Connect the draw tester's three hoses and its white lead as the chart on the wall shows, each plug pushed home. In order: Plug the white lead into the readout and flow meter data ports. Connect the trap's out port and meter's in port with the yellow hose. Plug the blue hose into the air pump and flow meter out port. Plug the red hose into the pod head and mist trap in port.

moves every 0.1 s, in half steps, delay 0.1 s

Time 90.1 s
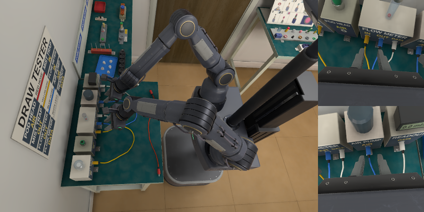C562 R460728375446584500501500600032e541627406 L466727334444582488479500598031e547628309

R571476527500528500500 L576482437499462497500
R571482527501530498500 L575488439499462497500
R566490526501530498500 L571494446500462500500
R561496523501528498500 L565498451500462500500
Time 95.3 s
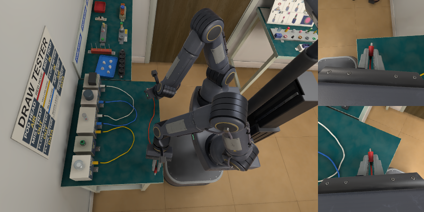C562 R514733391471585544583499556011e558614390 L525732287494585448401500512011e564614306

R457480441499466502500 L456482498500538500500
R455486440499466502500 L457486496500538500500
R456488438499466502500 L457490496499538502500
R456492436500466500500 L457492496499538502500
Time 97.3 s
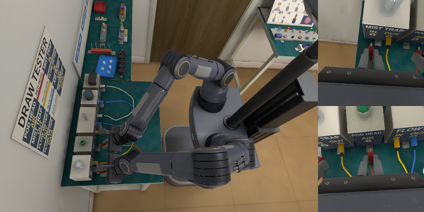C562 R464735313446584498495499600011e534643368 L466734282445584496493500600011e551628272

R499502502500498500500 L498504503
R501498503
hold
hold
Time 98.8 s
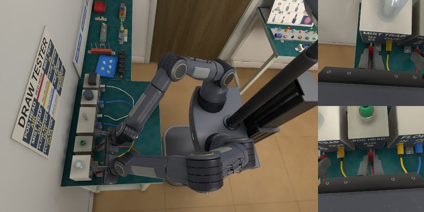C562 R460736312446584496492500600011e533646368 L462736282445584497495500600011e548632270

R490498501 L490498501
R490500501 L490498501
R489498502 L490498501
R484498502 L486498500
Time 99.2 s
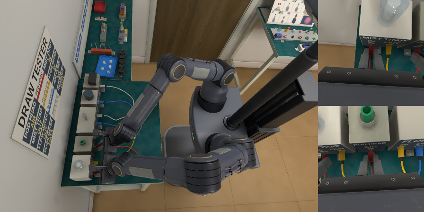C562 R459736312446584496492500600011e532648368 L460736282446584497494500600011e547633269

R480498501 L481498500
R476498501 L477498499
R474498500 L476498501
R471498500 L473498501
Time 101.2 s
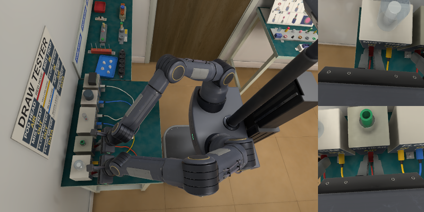C562 R457737312446584496492500600011e531648368 L458736281446584497494500600011e547634269

hold
R506496502
hold
hold
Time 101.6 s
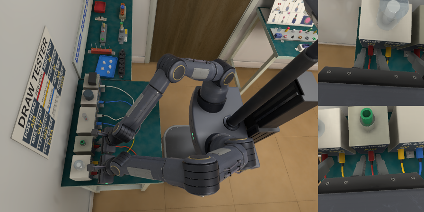C562 R457736312446584496492500600025e532648368 L459736282446584497494500600025e547634269

hold
hold
hold
R507480507500500500523 L506484502499500502523
R516462515 L514468504
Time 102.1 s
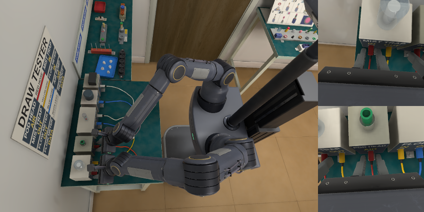C562 R457736312446584496492500600025e532648368 L459736282446584497494500600025e547634269

R530446531 L527452510
R542440549 L538446515
R550438566 L550440518
R553446572502500501500 L560442522
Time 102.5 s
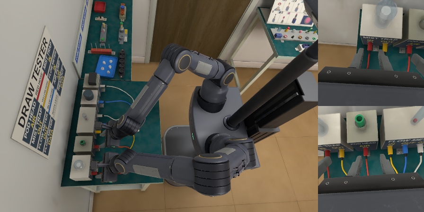C562 R463726318446584496492500600048e536637375 L464727283445583497494500600043e554627269

R555452576 L565446525
R557456577500500500500 L566450526
R555460576 L563456524499500502500
R549464568499500502500 L554464520
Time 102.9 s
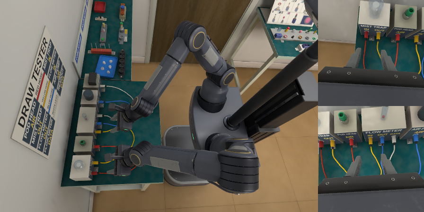C562 R475715334445583496492500600048e546622388 L477715288445583497494500600048e567617270

R538474555 L542474515
R526484538 L528484511
R512492518 L513492506
L505496503
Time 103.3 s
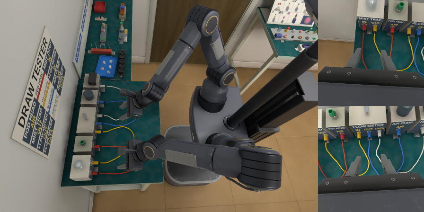C562 R483710346444583495492500600048e555615398 L486710291444583496494500600048e576612270

hold
hold
hold
hold
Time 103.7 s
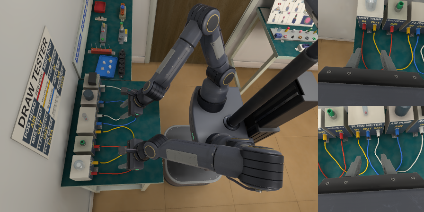C562 R483709346444583495492500600048e555615399 L487709291444583496494500600048e576612270

hold
hold
hold
hold
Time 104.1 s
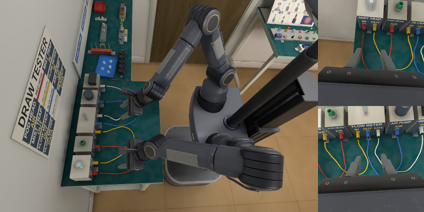C562 R483709346444583495492500600048e555615399 L487709291444583496494500600048e576612270

done
